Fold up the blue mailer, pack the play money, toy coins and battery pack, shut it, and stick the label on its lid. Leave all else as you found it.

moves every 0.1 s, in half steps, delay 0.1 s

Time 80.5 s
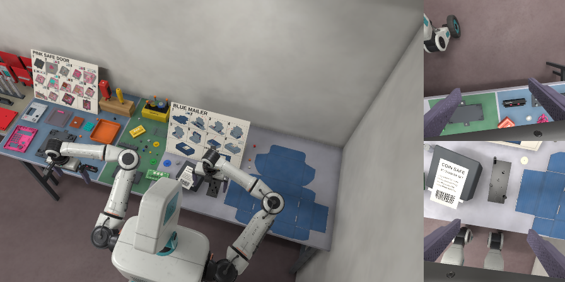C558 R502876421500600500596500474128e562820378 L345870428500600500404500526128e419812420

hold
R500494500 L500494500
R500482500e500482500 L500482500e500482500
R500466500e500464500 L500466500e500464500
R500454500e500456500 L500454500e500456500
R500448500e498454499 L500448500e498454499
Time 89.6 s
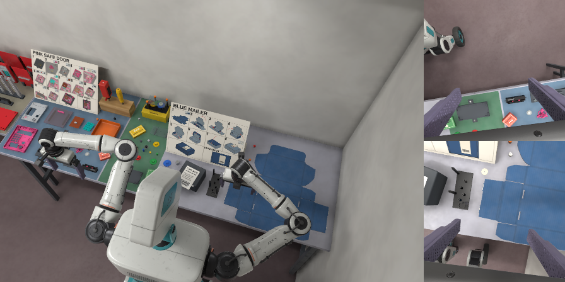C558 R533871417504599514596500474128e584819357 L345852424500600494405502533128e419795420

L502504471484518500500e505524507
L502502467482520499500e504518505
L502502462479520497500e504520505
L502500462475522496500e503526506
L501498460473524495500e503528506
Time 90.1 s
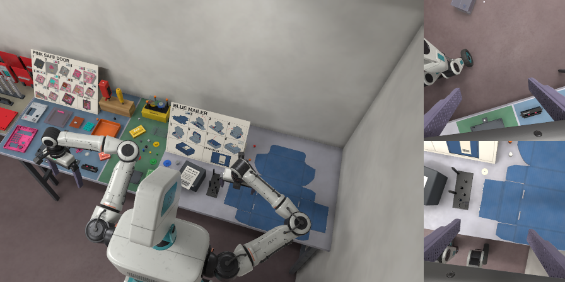C558 R533871417504599514596500474128e584819357 L346853416498597478412509547128e421800422

L503494456472524494500e503530506
L505492453470524493500e506532506
L504488452466526491500e504530505
L504484450466526488500e504534505
L506478451463526484500e503534504
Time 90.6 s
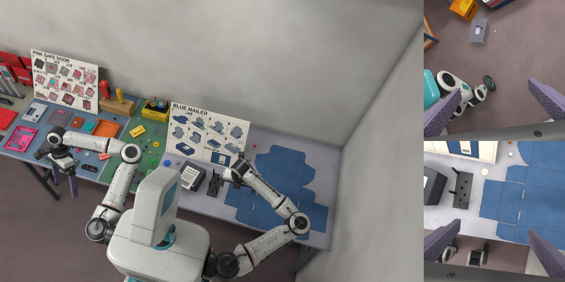C558 R533871417504599514596500474128e584819357 L346851402495586449429533562128e422810424

L509474450460526481500e505540503
L510468453459524480500e505544503
Re502492496 L512462457458522477500e506542501
Re499506502 L514458458457522474500e507542499
L518452462454518472500e505546498
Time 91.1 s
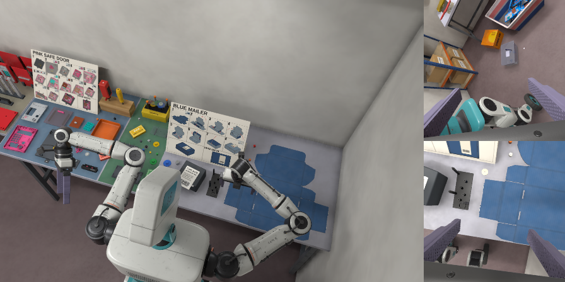C558 R533871417504599514596500474128e584818356 L349843390494565424451564559128e423819424

L522446469453514470500e502550496
L523444474452512467500e503552495
L527442480453506465500e504548493
L533440490452502462500e500558491
L537436500450498462500e502558488
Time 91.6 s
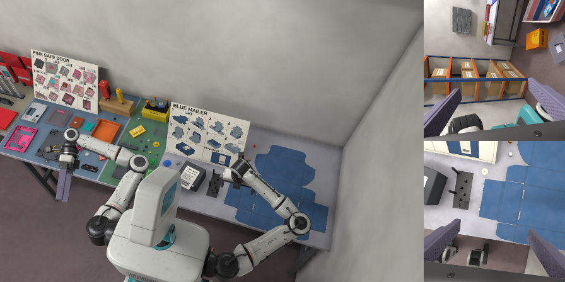C558 R533871417504599514596500474128e584819357 L355829382496528404481594528128e425832423

L541438509450492462500e503554486
L545440518452486462500e500556484
L551444528453480465500e499556481
L557448542452474467500e500554479
L565444565449472472500e501550478
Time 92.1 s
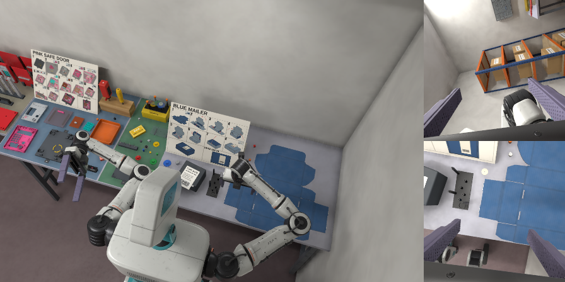C558 R533871417504599514596500474128e584819357 L367812385507481402516597482128e426847418

L567438591447478485500e507538479
L569436611445488500500e512520486
L573438624446498511500e516506491
L583446632447502517500e517500493
L595458634447502521500e518500492
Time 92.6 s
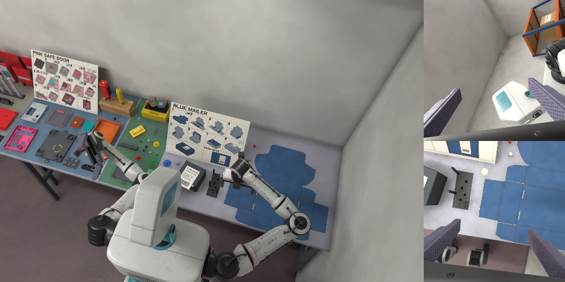C558 R533871417504599514596500474128e584819357 L386795411518437425529576442128e429855414

L612474634449504527500e518500492
L625490630451504530500e519500490
L639508621454506534500e519500490
L654522609456510542500e519500490
L673526583458522559500e516496495
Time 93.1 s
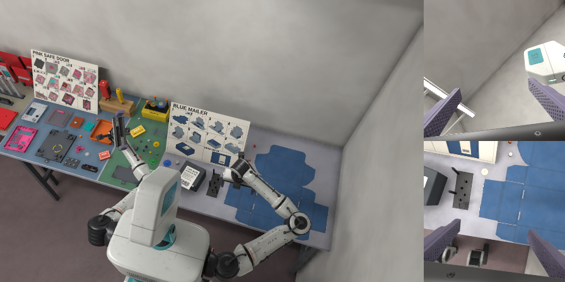C558 R533871417504599514596500474128e584819357 L418790446536417458510548413128e434855411

L684520548458542582500e509492500
L677516514454550596500e500492504
L660526499451546603500e496490507
L646546495446534603500e498488508
L632564497444522602500
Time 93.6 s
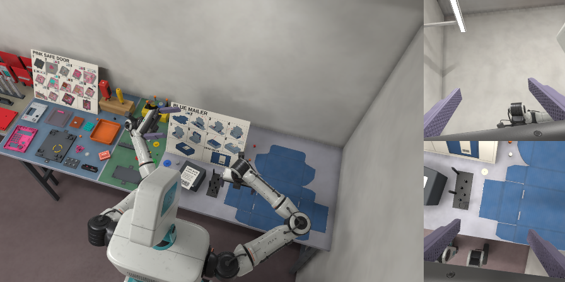C558 R533871417504599514596500474128e584819357 L469799457582454465455488411128e435852412

L616578500444508599500
L596588504444494599500
L577596510446482596500
L558600515450470591500
L539602521455458587500
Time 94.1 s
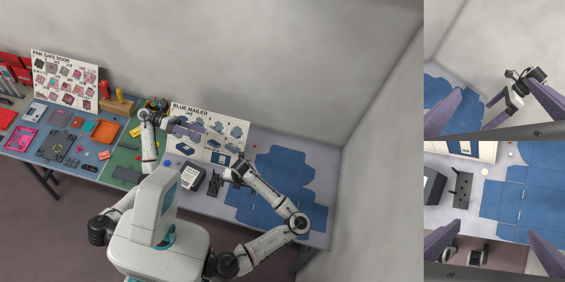C558 R533871417504599514596500474128e584819357 L495821457594516471493424435128e435850413

L519598528462446582500e497492505
L499592536470438575500e495494504
L483582543479430568500e495494504
L464560553495426559500e492494507
R500500500 L438500571534456539500e464494519
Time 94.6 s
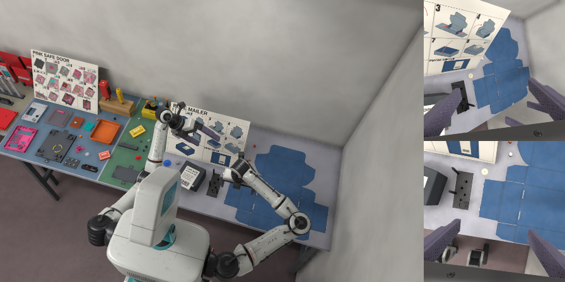C558 R533871417504599514596500474128e584819357 L499847466566575500574435482128e435847414

L422434571565508519500e433492532
L422404551575544513500e417488535
L432402529575556516500e416488529
L441408511574558522500e417486523
L446418498571556529500e417482519
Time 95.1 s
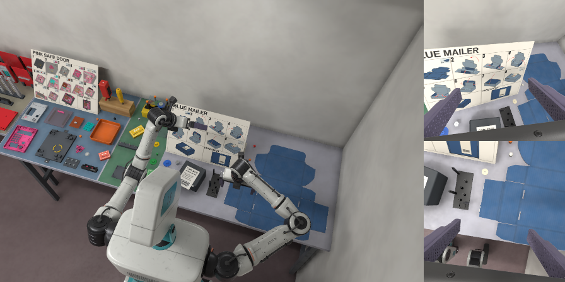C558 R533871417504599514596500474128e584819357 L480832481552575541582470451128e418845422

L448428487569552533500e420480513
L453438477567552536500e421484507
L458448468562550541500e423480504
L464460462560548544500e423476499
L468470455556548547500e423478495
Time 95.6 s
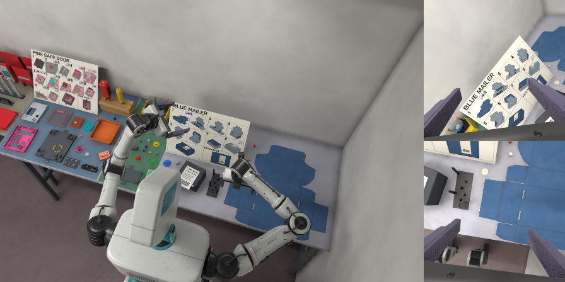C558 R533871417504599514596500474128e584819357 L467813476556559558544538419128e395840425

L470482450554548548500e428478490
L473494449551546548500e428480486
L476504448547544548500e430482482
L478518449543540551500e440480481
L487540461540534556500e456482485
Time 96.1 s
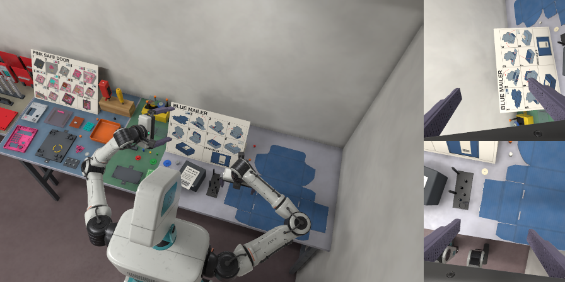C558 R533871417504599514596500474128e584819357 L458810461557553562477584450128e372833421

L501560485536524556500e483488493
L510566503528512549500e504494502
L510564508523508545500e509496505
L507558504523508542500e509494505
L506550501522508539500
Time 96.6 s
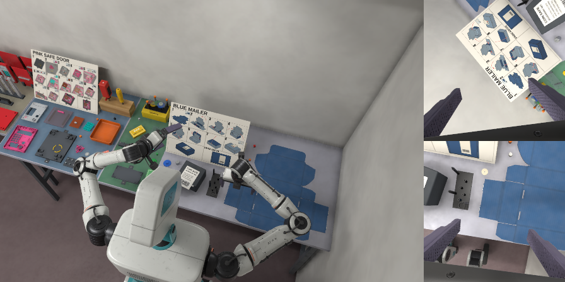C558 R533871417504599514596500474128e584819357 L458824459544557570435574480128e370832421

L505546498521508537500
L504544497520510534500
L502540496519510533500
L501534494518510530500
L502530492517510527500
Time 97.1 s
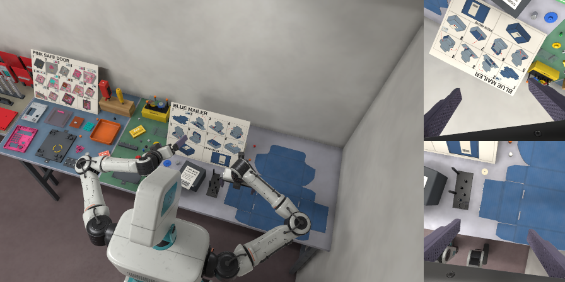C558 R533871417504599514596500474128e584819357 L460837459530554578413549500128e372831422

L502528492515510526500
L502526492513510526500
L500524491513508523500
L500522491512508520500
L500518491511508517500
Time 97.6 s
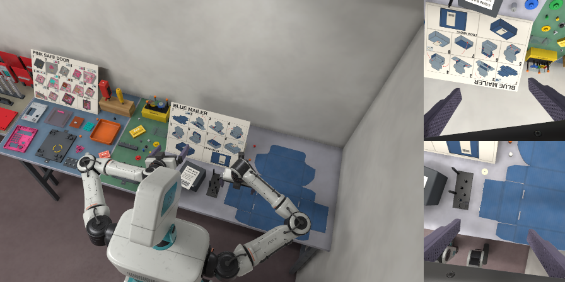C558 R533871417504599514596500474128e584819357 L460845456525549584404525514128e374831422

L500516491509508516500
L502514492508508515500
L501512494508506514500e504492502
L499512493508504511500
L498510495506504510500
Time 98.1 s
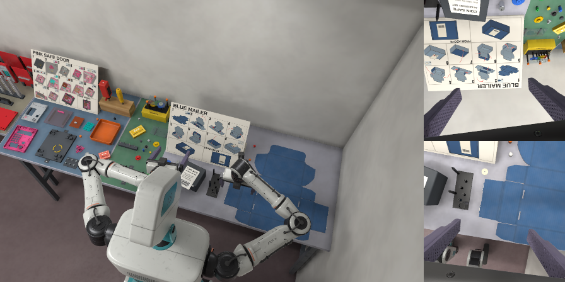C558 R533871417504599514596500474128e584819357 L460849454524544586403508523128e375831423

L500506496502504508500
L500504496503504506500
L500504496503502504500
hold
hold
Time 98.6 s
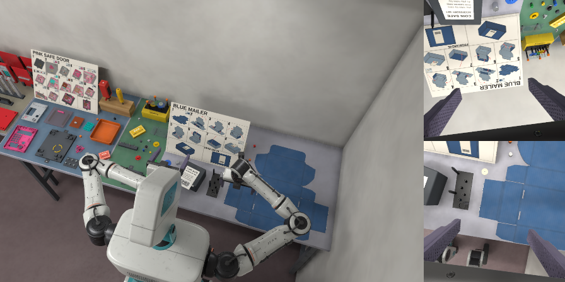C558 R533871417504599514596500474128e584819357 L460851453524542587403500526128e375831423

hold
B503500495
B511500483
B521499467
R504502502 L504504505 B531499453
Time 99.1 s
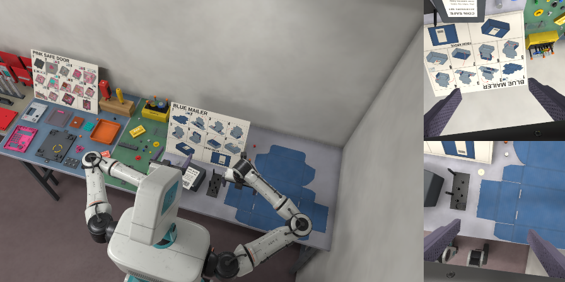C558 R537871417505599514596500470128e585819356 L465851455527542587404501529128e378831426

B538498442
L504502502 B542498435
L503500499502502501500 B544497431
B544497431
R501502498 L500498500500500500500 B541497436
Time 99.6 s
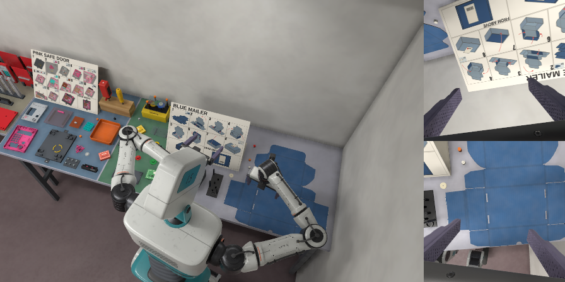C558 R566871415507599512586500449128e597819345 L505851469547542578414500552128e411831460

B536498444
B528499455
R497498501 B519499469
L496500498 B510500484
R497498501 L494500499
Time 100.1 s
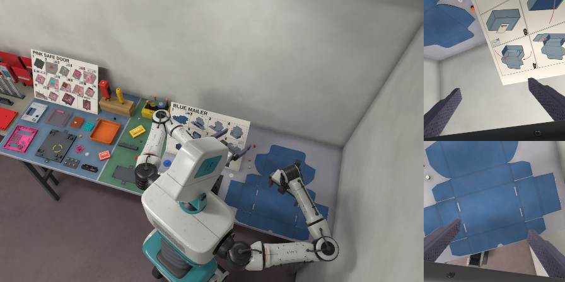C558 R586871410509599511576500435128e605819334 L536851474559542568425500566128e445831483

L496500500500500500500
hold
hold
hold
hold
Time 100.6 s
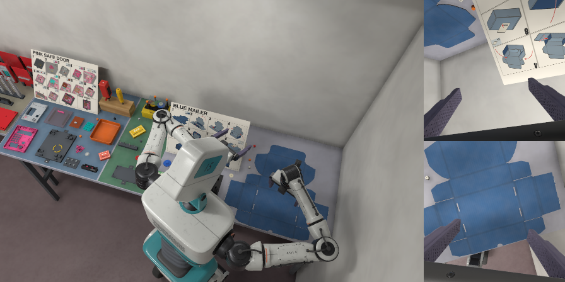C558 R586871410509599511576500434128e605819334 L536851474560542568425500566128e446831483

R508502502500498500475 L501508498496498503468
R544520515500490500500 L512544486472490514500e539472496
R585538528500482500460 L521584470446480528460e563450493
R604546531500480500460 L526598462435476535460e565458490
R605546532500478500460 L524600461434476537460e560492485
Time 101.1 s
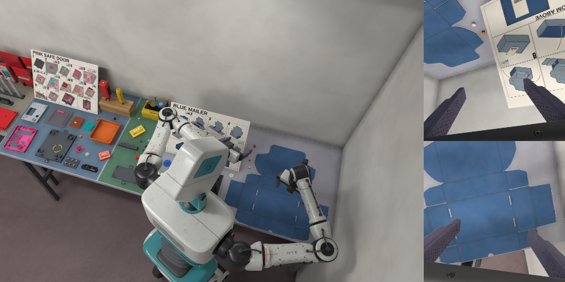C558 R599876414508599511581500442122e605821333 L539864469545567559418505557100e454825483

R604546534501478498460 L521602461432476536460e553524483
R606544535501478498460 L524602461433476534460e550542479
R606544535501478498460 L524602461433476534460e551552473
R603544533501478498460 L522594464437478532460
R593540530502480496460 L513558480463486518460
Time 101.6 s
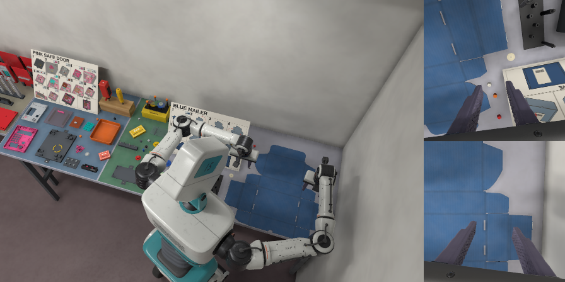C558 R627889423504599512592501460058e604826341 L545891459505599511405502532034e470831477

R583536527502482496460 L504518493488496505477
R567526523502486496460
R536514513502494496460
R511504506501498498467
R502500501501500498500
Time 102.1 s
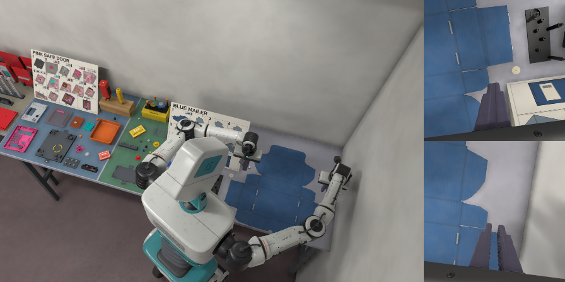C558 R644896428503599513596501471006e600828356 L546896457500600500404500529000e474835474

hold
R500500500
hold
hold
hold
R499542502 L499544502
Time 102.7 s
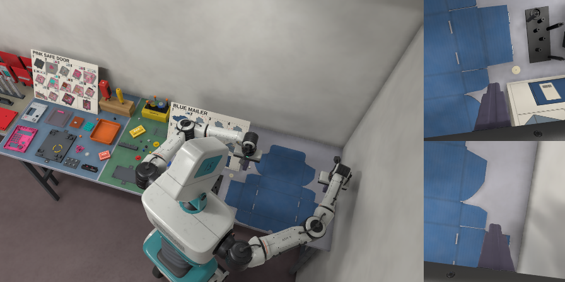C558 R644896428504599514596500471000e600828356 L546896457500600500404500529000e474835474

R498584504 L498586504
R495598504 L501600503
R494588506 L504590500
R495566502 L505568498
R495542502 L505544498
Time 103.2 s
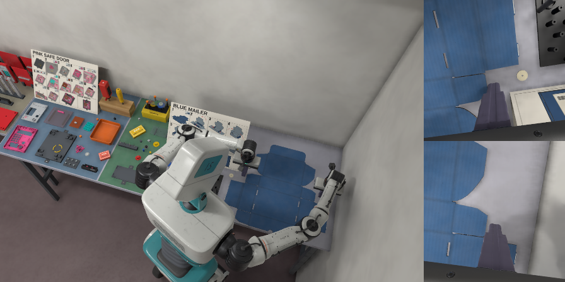C558 R643915429504599513596500471000e597837359 L547915457499600500404499529000e473844472

R492520502 L508520498
R488506505 L511506497
R492498502 L510498499
R495498502e504492493 L508498498
R491498491503502499500 L507498495499502497500
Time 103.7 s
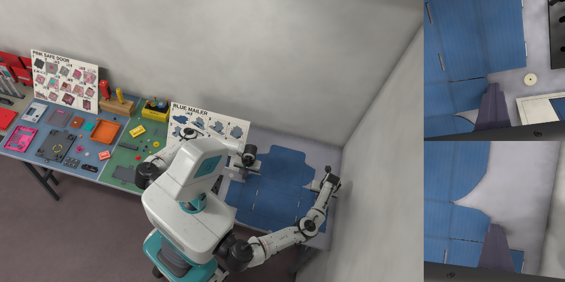C558 R641921429505599513596500471000e597840359 L548921457499600500404499529000e475846470

R490498476507506499500 L508498489499506497500
R487500457509510500500 L508498481499510497500
R483498447512512500500 L508498477498514499500
R482498454512510500500 L509498480498512499500
R485498465509506500500 L509498484499508497500
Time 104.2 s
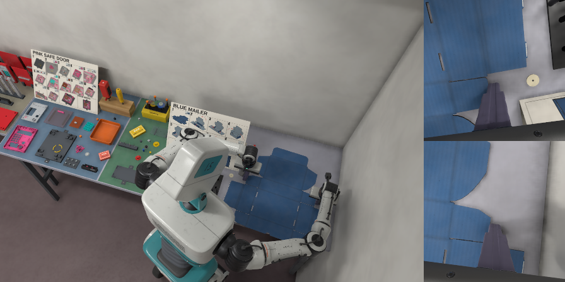C558 R640920420509598519593498464000e602840341 L549921454499600500406499535000e476846469

R488500484 L508498490499504497500
hold
L505498496
hold
R493498505501500503500
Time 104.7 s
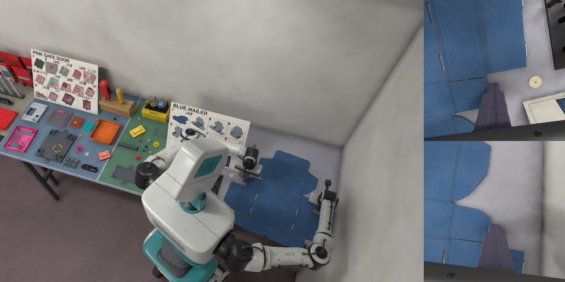C558 R639920415511597522592499461000e603840332 L549921453499600500408499538000e477846469

L508498498
R491498504501502503500 L510496499499502497500
R491490504 L511486497
R488478505 L512474495
R485466508 L515464492
